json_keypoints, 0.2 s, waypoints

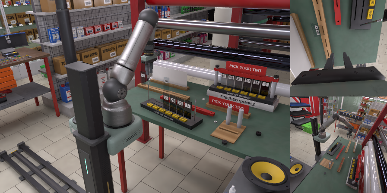R 538 192 166, -1 0 -100, -100 3 1, 28. Base. Camera -654 -767 715, 69 58 -43, 63 -78 -4
{"arm": {"points": [538.8, 191.8, 286.4, 561.9, 190.9, 166.2, 514.0, 192.6, 166.5]}, "base": [0.0, 0.0, 0.000]}

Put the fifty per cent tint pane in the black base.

{"arm": {"points": [571.2, 246.2, 280.4, 594.4, 245.8, 160.2, 546.4, 246.6, 160.5]}}
